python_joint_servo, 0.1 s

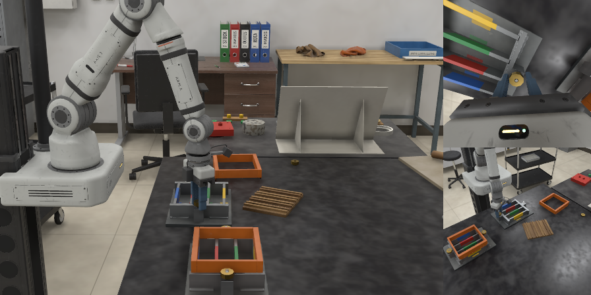R joints 16 31 130 1 19 -46, 439 -107 67, 0 1 -100, 50 -87 -1, 36. Torso joints 534. Base. Camera 543 -1612 719, -3 95 -31, 100 3 1
arm.servo_j([0.277, 0.539, 2.272, 0.016, 0.332, -0.812])
arm.gripper.move(0.036)
torso.move(0.534)
base.move(0.000, 0.000, 0.000)

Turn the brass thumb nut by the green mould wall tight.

arm.servo_j([0.275, 0.539, 2.276, 0.006, 0.323, -1.294])
